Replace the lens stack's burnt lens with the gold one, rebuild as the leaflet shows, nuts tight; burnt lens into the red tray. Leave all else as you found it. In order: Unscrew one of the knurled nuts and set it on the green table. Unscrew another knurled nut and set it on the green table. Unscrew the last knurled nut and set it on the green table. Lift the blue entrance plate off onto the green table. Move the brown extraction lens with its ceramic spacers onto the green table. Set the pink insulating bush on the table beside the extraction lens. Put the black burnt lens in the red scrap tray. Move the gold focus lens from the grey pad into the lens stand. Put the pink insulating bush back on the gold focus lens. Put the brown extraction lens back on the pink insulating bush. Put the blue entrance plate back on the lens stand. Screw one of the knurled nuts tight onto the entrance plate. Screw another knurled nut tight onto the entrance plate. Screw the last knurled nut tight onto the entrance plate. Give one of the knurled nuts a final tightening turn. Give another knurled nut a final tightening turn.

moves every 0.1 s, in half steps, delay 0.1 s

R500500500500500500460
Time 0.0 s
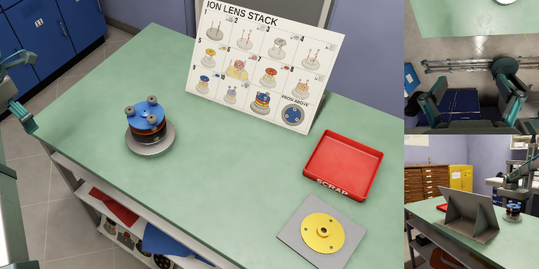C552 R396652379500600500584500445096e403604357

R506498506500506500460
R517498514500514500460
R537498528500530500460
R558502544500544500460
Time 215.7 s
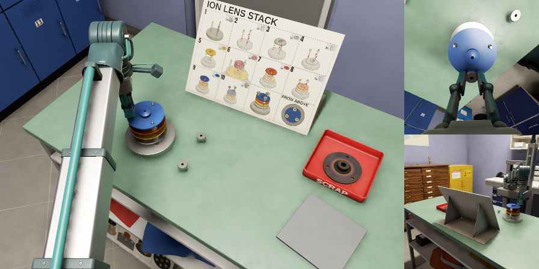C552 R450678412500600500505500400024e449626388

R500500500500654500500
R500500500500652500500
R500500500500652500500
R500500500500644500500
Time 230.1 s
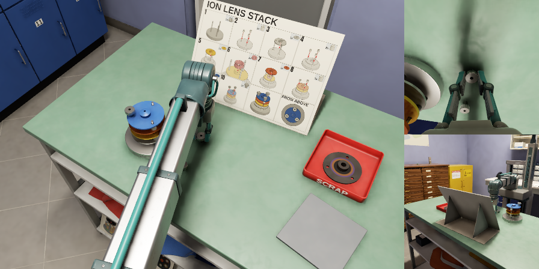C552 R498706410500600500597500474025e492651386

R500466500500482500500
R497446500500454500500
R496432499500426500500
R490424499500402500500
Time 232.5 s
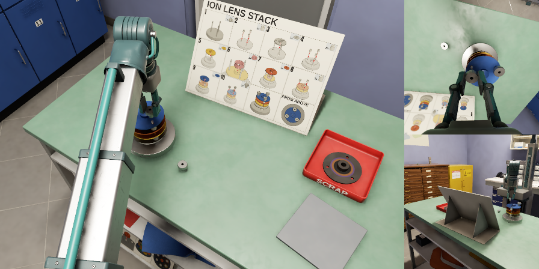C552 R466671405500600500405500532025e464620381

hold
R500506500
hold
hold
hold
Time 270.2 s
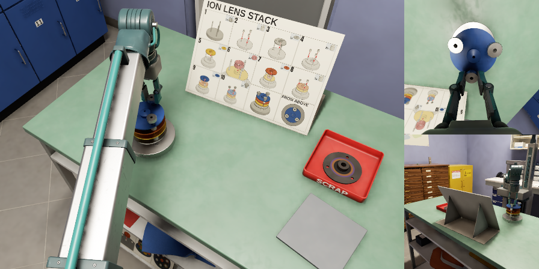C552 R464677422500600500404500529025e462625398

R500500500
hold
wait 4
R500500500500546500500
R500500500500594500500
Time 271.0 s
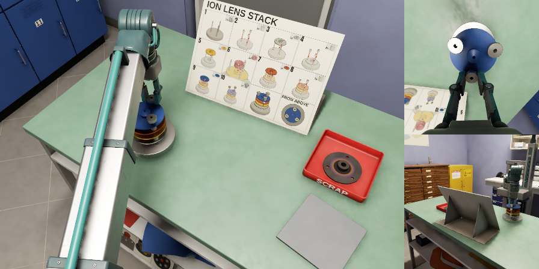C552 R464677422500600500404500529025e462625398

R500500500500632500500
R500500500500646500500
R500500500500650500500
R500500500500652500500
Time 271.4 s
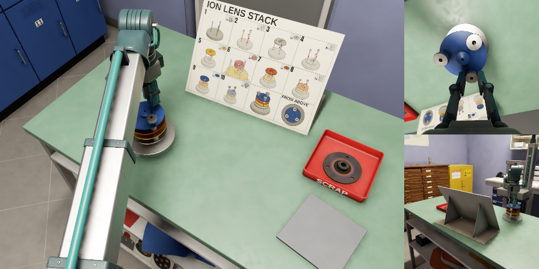C552 R464677422500600500444500583025e462625398

R500500500500652500500
R500500500500652500500
R500500500500652500500
R500500500500652500500
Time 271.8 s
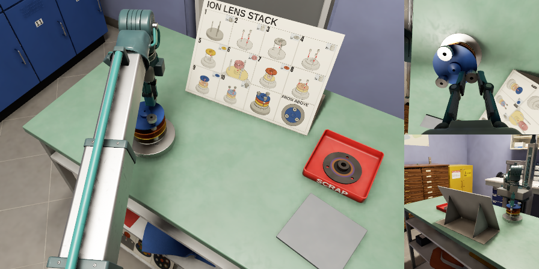C552 R464677422500600500523500597025e462625398

R500500500500652500500
R500500500500654500500
R500500500500654500500
R500500500500654500500
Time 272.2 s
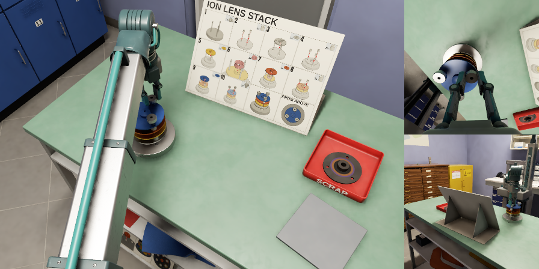C552 R464677422500600500588500548025e462625397

R500500500500652500500
R500500500500652500500
R500500500500652500500
R500500500500652500500
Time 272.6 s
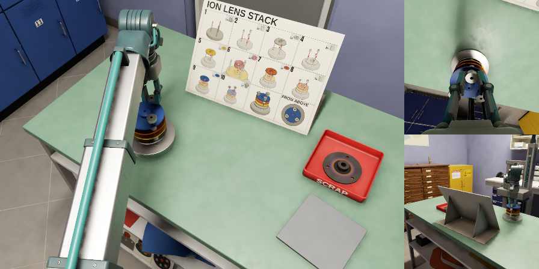C552 R464677422500600500594500467025e462625397

R500500500500654500500
R500500500500654500500
R500500500500654500500
R500500500500652500500
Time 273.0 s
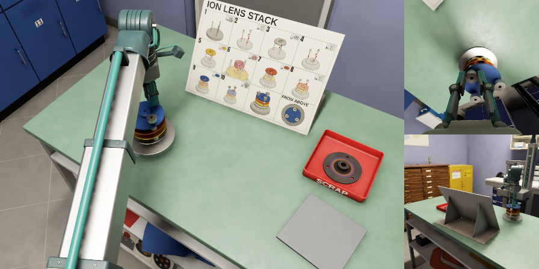C552 R464677422500600500538500408025e462626397

R500500500500652500500
R500500500500652500500
R500500500500652500500
R500500500500652500500
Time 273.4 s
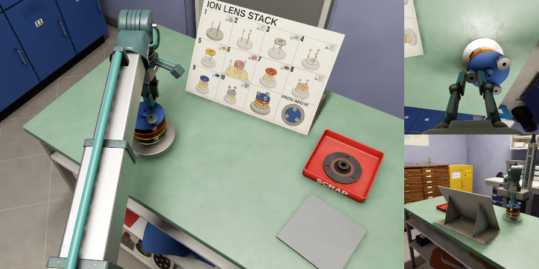C552 R464677422500600500457500410025e462626397

R500500500500654500500
R500500500500646500500
R500500500500608500500
hold
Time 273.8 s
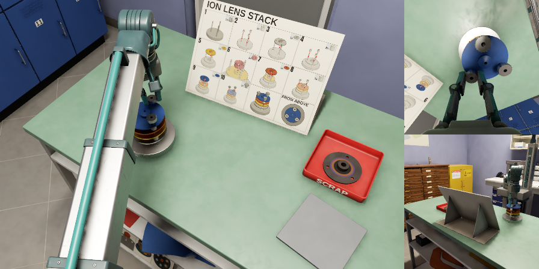C552 R464677422500600500405500469025e462626398

hold
hold
hold
hold
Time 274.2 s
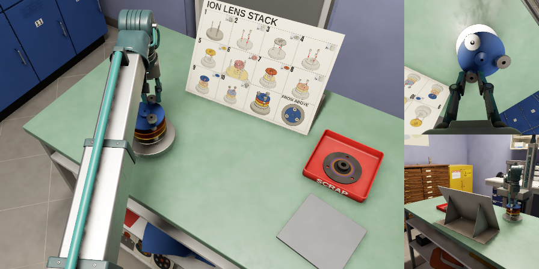C552 R464677422500600500401500486025e462626398

R500500500500502500510
R500500500500502500509
hold
hold
hold
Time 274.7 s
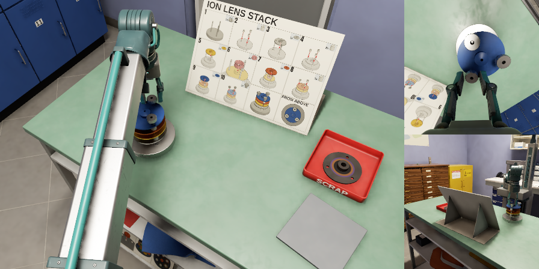C552 R464677422500600500401500487034e462626398

hold
R500500500500474500500
R500500500500430500500
R500500500500388500500
R500500500500362500500
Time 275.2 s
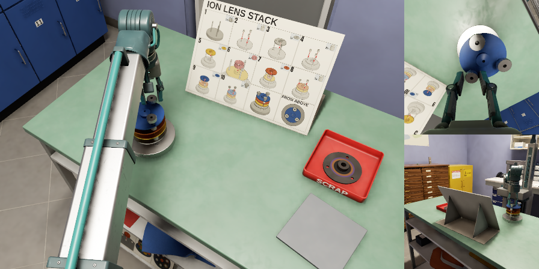C552 R464677422500600500405500468034e462626398

R500500500500352500500
R500500500500348500500
R500500500500348500500
R500500500500348500500
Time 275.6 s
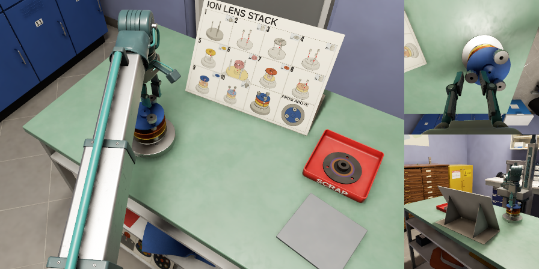C552 R464677422500600500457500410034e462626397

R500500500500348500500
R500500500499346501500
R500500500499346501500
R500500500500348500500
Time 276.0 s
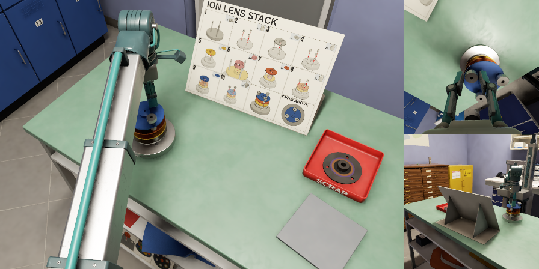C552 R464677422500600500538500408034e462626397

R500500500500348500500
R500500500500348500500
R500500500500348500500
R500500500500348500500
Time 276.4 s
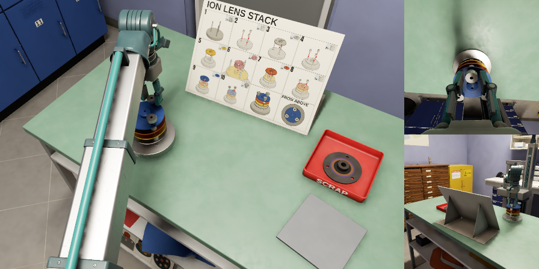C552 R464677422500600500594500466034e462626397

R500500500500346500500
R500500500500346500500
R500500500500346500500
R500500500500348500500
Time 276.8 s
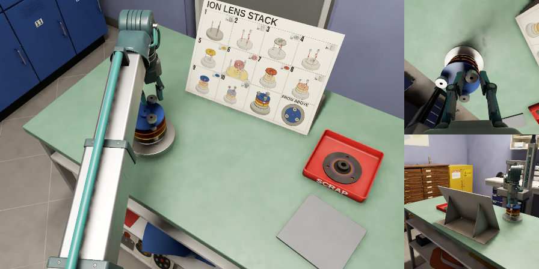C552 R464677422500600500588500548034e462626397

R500500500500348500500
R500500500500348500500
R500500500500348500500
R500500500500348500500
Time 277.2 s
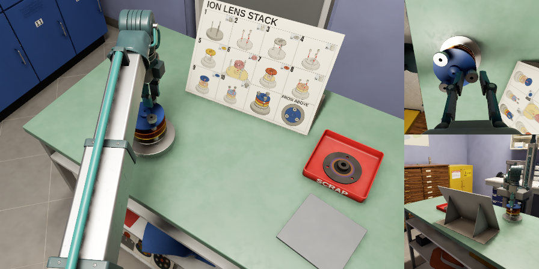C552 R464677422500600500524500597034e462626398

R500500500500348500500
R500500500500348500500
R500500500500346500500
R500500500500346500500
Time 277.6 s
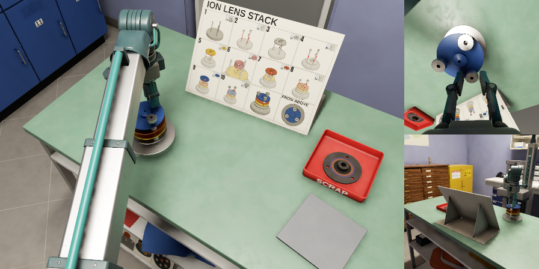C552 R464677422500600500444500583034e462626398

R500500500500372500500
R500500500500416500500
hold
hold
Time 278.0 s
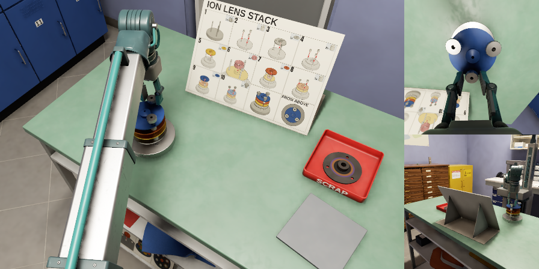C552 R464677422500600500405500532034e462626398

R500500500501496501487
hold
hold
hold
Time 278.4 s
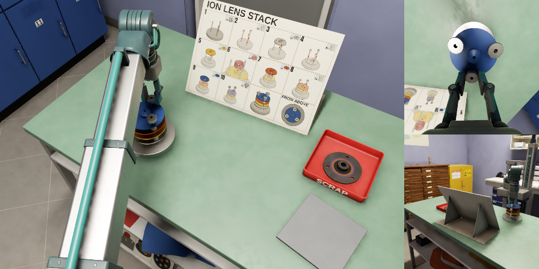C552 R464677422500600500404500528025e462626397

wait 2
R500500500500526500496
R500500500500570500500
R500500500500612500500
R500500500500638500500
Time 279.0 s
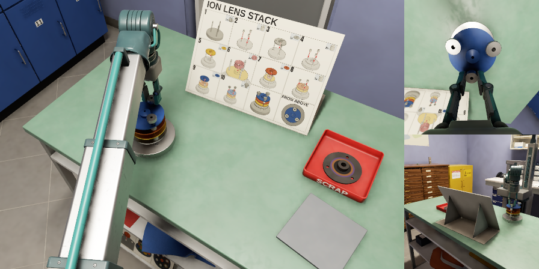C552 R464677422500600500408500540024e462626397

R500500500500648500500
R500500500500652500500
R500500500500652500500
R500500500500652500500
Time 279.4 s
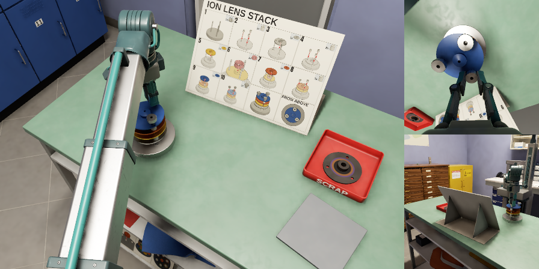C552 R464677422500600500462500593024e462626397

R500500500500652500500
R500500500500654500500
R500500500500654500500
R500500500500654500500
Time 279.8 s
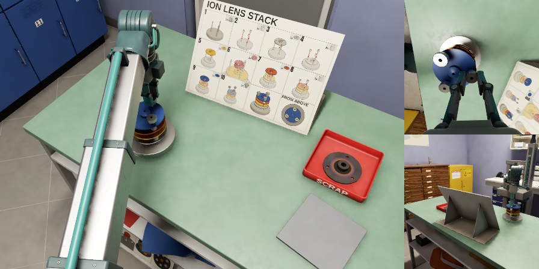C552 R464678422500600500543500590024e462626397

R500500500500652500500
R500500500500652500500
R500500500500652500500
R500500500500652500500
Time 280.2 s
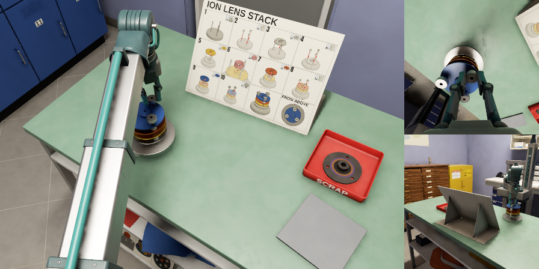C552 R464678422500600500596500528024e462626398

R500500500501654501500
R500500500501654501500
R500500500500654500500
R500500500500652500500
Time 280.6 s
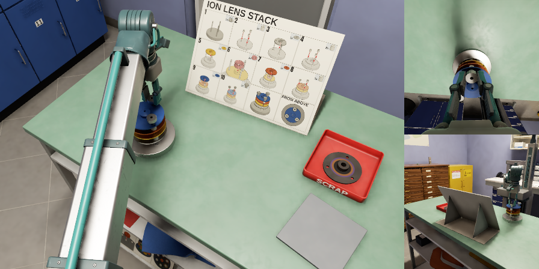C552 R464678422500600500585500448024e462626398

R500500500500652500500
R500500500500652500500
R500500500500652500500
R500500500500652500500
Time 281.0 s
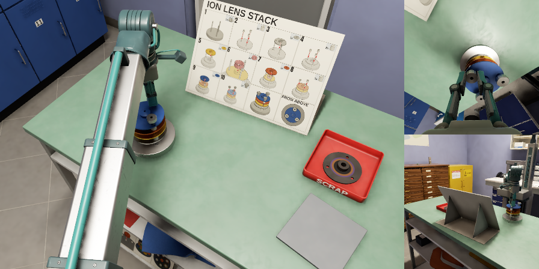C552 R464678422500600500518500402024e462626398

R500500500500654500500
R500500500500654500500
R500500500500654500500
R500500500500652500500
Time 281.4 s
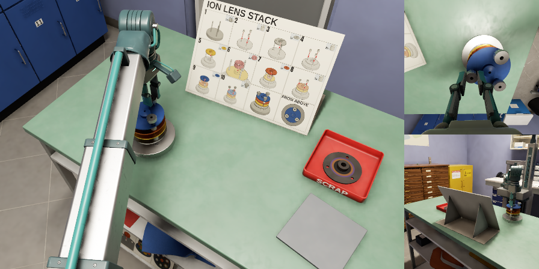C552 R464678422500600500439500421024e462626398

R500500500500628500500
R500500500500584500500
hold
hold
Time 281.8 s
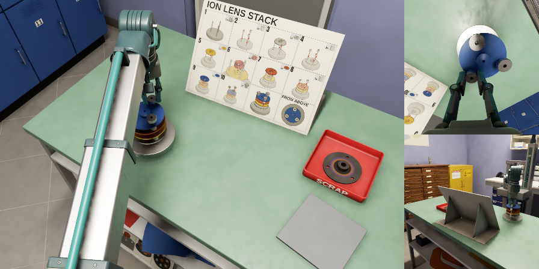C552 R464678422500600500402500481024e462626398

hold
hold
R500500500500500500510
hold
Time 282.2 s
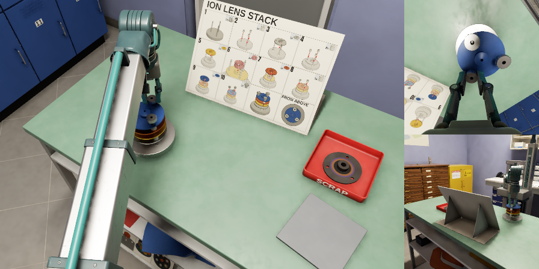C552 R464678422500600500401500487024e462626398

hold
hold
R500500500500492500500
R500500500500454500500
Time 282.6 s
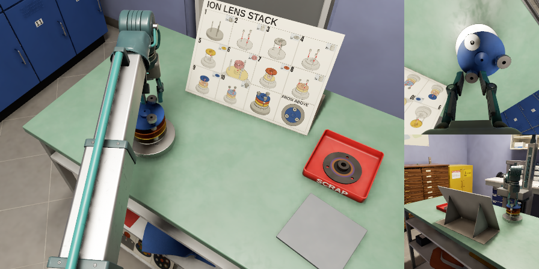C552 R464678422500600500401500487034e462626398

R500500500500408500500
R500500500500372500500
R500500500500356500500
R500500500500350500500
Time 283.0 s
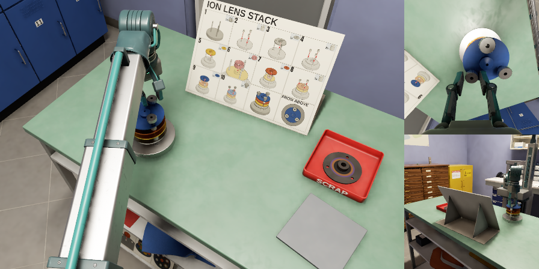C552 R464678422500600500418500443034e462626398

R500500500500348500500
R500500500500348500500
R500500500500348500500
R500500500500348500500
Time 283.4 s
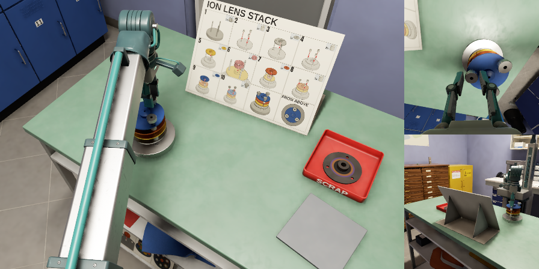C552 R464678422500600500487500401034e462626398

R500500500500346500500
R500500500500346500500
R500500500500348500500
R500500500500348500500
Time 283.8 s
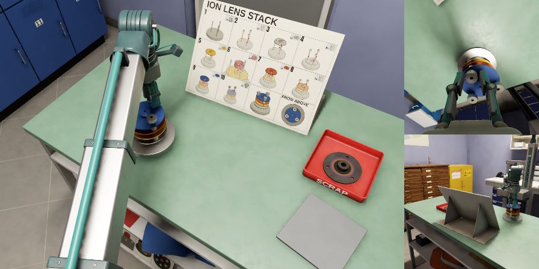C552 R464678422500600500565500424034e462626397

R500500500500348500500
R500500500500346500500
R500500500500346500500
R500500500500348500500
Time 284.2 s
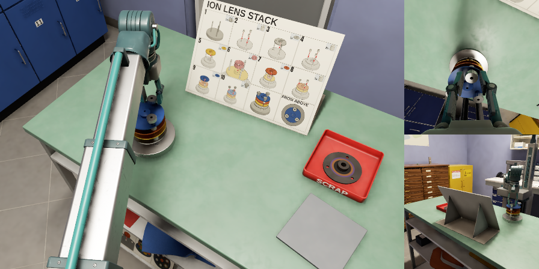C552 R464678422500600500600500497034e462626397

R500500500500348500500
R500500500500348500500
R500500500500348500500
R500500500500348500500
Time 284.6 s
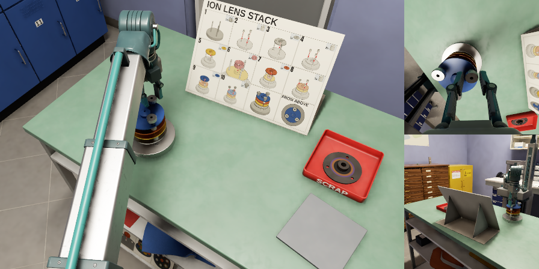C552 R464678422500600500569500572034e462626397

R500500500500348500500
R500500500500346500500
R500500500500346500500
R500500500500346500500
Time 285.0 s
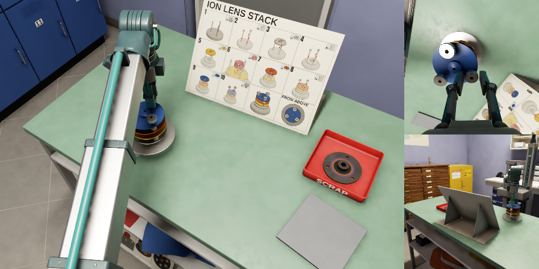C552 R464678422500600500492500600034e462626397

R500500500500348500500
R500500500500348500500
R500500500500356500500
R500500500500394500500
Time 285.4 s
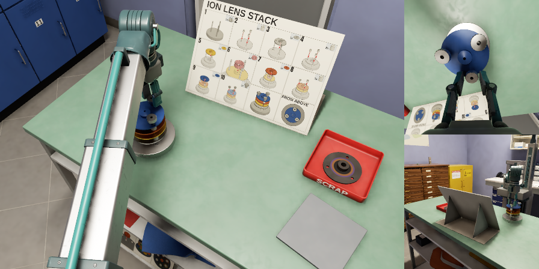C552 R464678422500600500421500561034e462626398

R500500500500438500500
hold
R500500500500492500487
hold
